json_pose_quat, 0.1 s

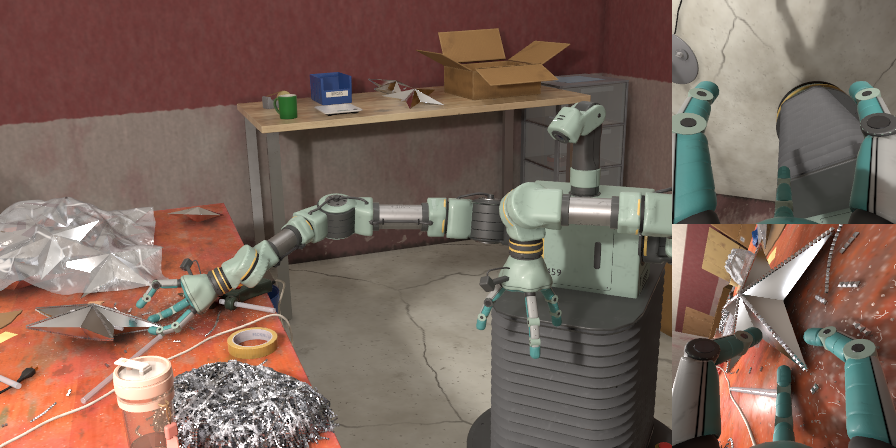R 634 -771 729, 67 -65 -36, -25 26 -93, 52, tips 0 -35 147, 29 17 147, -29 17 147. L 452 -7 763, 0 0 -100, 0 -100 0, 142, tips 0 82 147, 71 -41 147, -71 -41 147. Camera 1718 365 1378, -82 -49 -29, -50 86 -5
{"right": {"position": [0.634, -0.771, 0.729], "rotation": [0.223, -0.314, 0.762, -0.521], "gripper": 0.052, "thumb": [0.000, -0.035, 0.147], "index": [0.029, 0.017, 0.147], "middle": [-0.029, 0.017, 0.147]}, "left": {"position": [0.452, -0.007, 0.763], "rotation": [0.001, -1.000, 0.000, 0.001], "gripper": 0.142, "thumb": [0.000, 0.082, 0.147], "index": [0.071, -0.041, 0.147], "middle": [-0.071, -0.041, 0.147]}}

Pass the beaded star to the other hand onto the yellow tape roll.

{"right": {"position": [0.644, -0.784, 0.732], "rotation": [0.229, -0.299, 0.762, -0.526], "gripper": 0.057, "thumb": [0.000, -0.036, 0.147], "index": [0.031, 0.018, 0.147], "middle": [-0.031, 0.018, 0.147]}, "left": {"rotation": [0.000, -1.000, 0.000, 0.001]}}
